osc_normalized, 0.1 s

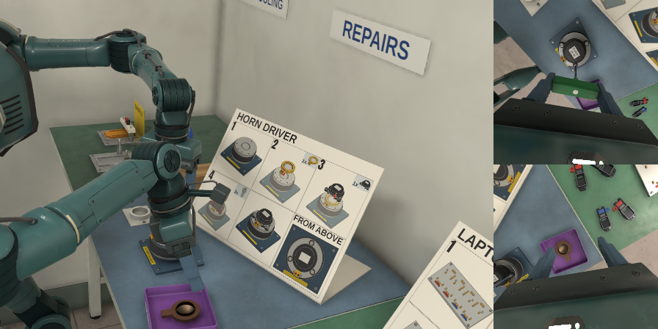R 442 -335 147, 33 -9 -94, -15 -99 4, 80. L 422 -113 175, 0 0 -100, 82 -57 0, 75. Base. Camera 293 -1089 707, 25 87 -42, 97 -24 9

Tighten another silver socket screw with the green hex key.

[0.000, 0.000, 0.000, 0.000, 0.000, 0.000, -0.46, 0.000, 0.000, 0.000, -0.002, -0.006, -0.299, -0.19, 0.000, 0.000, 0.000]
